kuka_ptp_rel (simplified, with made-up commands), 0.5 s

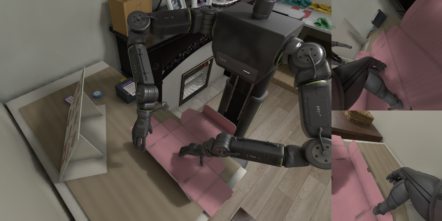R joints 94 33 -121 97 61 -34 58, 546 -85 128, -10 4 -99, 89 45 -7, 74, tips 12 -4 104, 17 83 106, 3 83 105, -11 83 103, -23 82 89. L joints 47 45 -87 107 50 -35 -13, 416 67 21, 18 2 -98, -21 98 -2, 81, tips 13 11 103, 18 -90 104, 3 -91 105, -10 -90 103, -24 -88 86. Torso joints 772. Base. Camera 824 305 824, -48 -48 -73, -73 69 2

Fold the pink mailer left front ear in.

R: PTP_REL {A1 4.41, A2 1.39, A3 -13.23, A4 -3.83, A5 8.38, A6 29.01, A7 -19.31}
R: GRIP(73.5)
L: PTP_REL {A1 -0.07, A2 -0.11, A3 -0.07, A4 -0.30, A5 0.05, A6 0.20, A7 -0.15}
L: GRIP(74.2)
L: SET_thumb({thumb_x 0.0, thumb_y -1.6, thumb_z 0.4})
L: SET_middle({middle_x 0.2, middle_y 2.1, middle_z 0.4})
SET_torso({t1 1.3})
